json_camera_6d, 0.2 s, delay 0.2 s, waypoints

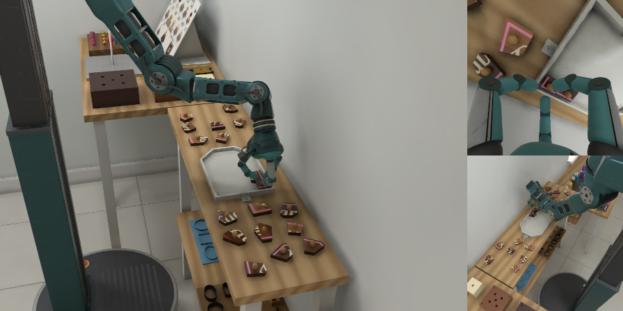R 82 69 1397, -3 84 54, -30 -53 80, 26, tips 0 -22 136, 19 11 136, -18 11 136. Base. Camera 856, 3 -84 -54
{"arm": {"position": [0.082, 0.069, 1.397], "rotation": [-0.955, 0.141, -0.262, -0.296, -0.526, 0.797], "gripper": 0.026, "thumb": [0.000, -0.022, 0.136], "index": [0.019, 0.011, 0.136], "middle": [-0.018, 0.011, 0.136]}, "base": [0.000, 0.000, 0.000]}

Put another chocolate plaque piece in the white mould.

{"arm": {"position": [0.072, 0.116, 1.332], "rotation": [-0.852, 0.266, -0.452, -0.524, -0.470, 0.710], "gripper": 0.027, "thumb": [0.000, -0.022, 0.136], "index": [0.020, 0.011, 0.137], "middle": [-0.019, 0.011, 0.137]}, "base": [0.000, 0.000, 0.000]}
